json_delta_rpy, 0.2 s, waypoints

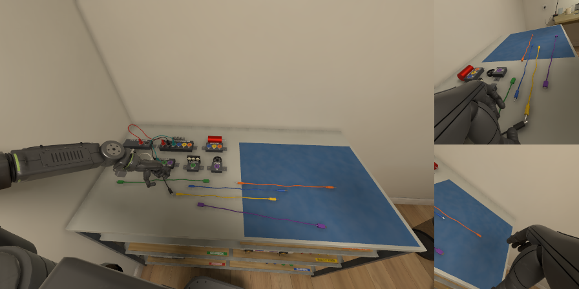R 343 -419 310, 1 0 -100, 100 1 1, 81, tips 13 -10 103, 18 89 104, 3 90 105, -11 90 102, -24 88 86. L 399 305 76, -27 -31 -91, -77 64 1, 21, tips 14 -16 90, 14 -62 91, 5 -37 63, -8 -34 56, -18 -33 50. Base. Head 13 46. Camera 130 19 623, 68 16 -72, 23 -97 0

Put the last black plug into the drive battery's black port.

{"right": {"position": {"x": 0.2, "y": -0.3, "z": -0.3}, "thumb": {"thumb_x": 0.0, "thumb_y": 0.1, "thumb_z": 0.0}, "index": {"index_x": 0.0, "index_y": -0.1, "index_z": 0.0}, "ring": {"ring_x": 0.0, "ring_y": -0.1, "ring_z": 0.0}}, "left": {"position": {"x": -9.5, "y": -5.0, "z": -34.3}, "rotation": {"roll": -2.4, "pitch": 1.3, "yaw": -0.9}, "thumb": {"thumb_x": 0.0, "thumb_y": 0.2, "thumb_z": 0.0}, "index": {"index_x": -0.2, "index_y": 0.0, "index_z": -0.1}, "middle": {"middle_x": 0.4, "middle_y": 0.0, "middle_z": 0.2}, "ring": {"ring_x": -0.1, "ring_y": -0.3, "ring_z": 0.1}, "little": {"little_x": -0.2, "little_y": -0.1, "little_z": -0.6}}, "base": {"forward": 0.0, "left": -0.1, "turn_left": 0.0}}
